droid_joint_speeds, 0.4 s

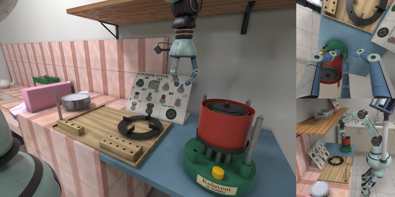R joints 25 24 91 3 57 -15, 469 -223 301, 1 -1 -100, 98 -21 1, 34, tips 0 -25 147, 22 12 146, -22 13 146. Torso joints 288. Base. Camera -50 -365 406, 83 45 -32, 48 -88 1

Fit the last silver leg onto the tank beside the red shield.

[-0.42, -0.32, 0.49, -0.05, -0.18, 0.54, 0.76, 0.000, 0.000, 0.000, 0.000, 0.000, 0.000, 0.000, 0.000, 0.000, 0.000, 0.000, 0.000, 0.000]
